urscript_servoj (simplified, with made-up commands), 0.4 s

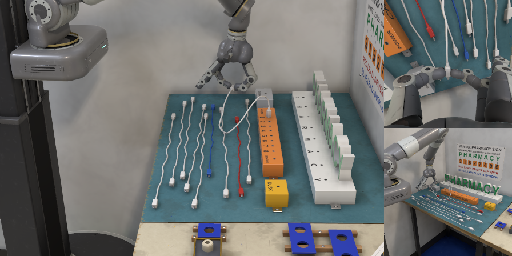R joints 8 64 53 98 140 -63 100, 527 291 879, -8 2 -100, -97 24 8, 9, tips 0 -17 157, 30 107 171, 0 15 159, -30 107 171. Torso joints 838. Base. Camera 768 -1593 1660, -18 88 -44, 98 18 -3
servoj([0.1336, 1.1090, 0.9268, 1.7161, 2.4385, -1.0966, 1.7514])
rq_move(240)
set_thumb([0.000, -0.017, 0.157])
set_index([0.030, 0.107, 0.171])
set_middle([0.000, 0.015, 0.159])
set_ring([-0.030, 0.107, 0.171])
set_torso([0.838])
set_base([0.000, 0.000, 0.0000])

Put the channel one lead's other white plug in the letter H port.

servoj([0.1610, 1.1422, 0.9513, 1.5103, 2.5342, -1.2490, 1.6317])
rq_move(255)
set_thumb([0.000, -0.015, 0.156])
set_index([0.030, 0.105, 0.172])
set_middle([0.000, 0.011, 0.157])
set_ring([-0.030, 0.101, 0.173])
set_base([0.000, 0.000, 0.0004])
